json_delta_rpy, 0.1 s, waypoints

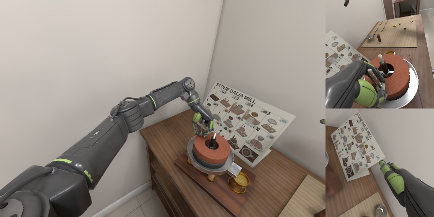R 514 -280 326, -1 0 -100, 100 9 -1, 30, tips 56 104 74, 27 144 96, 4 154 102, -18 145 97, -40 123 85. L 558 87 180, -33 -4 -94, -11 99 0, 16, tips 17 -32 124, 24 -62 125, 5 -64 125, -10 -42 56, -22 -42 51. Base. Head 28 36. Camera 102 39 622, 72 38 -58, 47 -89 0

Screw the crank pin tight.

{"right": {"position": {"x": -0.1, "y": 0.0, "z": 0.1}, "rotation": {"roll": 0.1, "pitch": 0.0, "yaw": -0.1}, "grip": 0.32, "thumb": {"thumb_x": -0.2, "thumb_y": -0.1, "thumb_z": 0.7}, "index": {"index_x": 0.3, "index_y": -0.3, "index_z": 0.2}, "middle": {"middle_x": 0.3, "middle_y": -0.4, "middle_z": -0.6}, "ring": {"ring_x": -0.2, "ring_y": -0.9, "ring_z": 0.5}, "little": {"little_x": -0.1, "little_y": 0.0, "little_z": 0.0}}, "left": {"position": {"x": 1.2, "y": 0.1, "z": 0.9}, "rotation": {"roll": 0.6, "pitch": -0.1, "yaw": 0.7}, "grip": 0.01, "thumb": {"thumb_x": -1.0, "thumb_y": -11.0, "thumb_z": -3.0}, "index": {"index_x": -1.0, "index_y": 5.0, "index_z": -1.0}, "middle": {"middle_x": 0.0, "middle_y": 5.0, "middle_z": -1.0}, "ring": {"ring_x": -0.3, "ring_y": 0.3, "ring_z": 0.1}, "little": {"little_x": 0.5, "little_y": 0.4, "little_z": -0.3}}, "base": {"forward": 0.0, "left": -0.2, "turn_left": 0.0}}
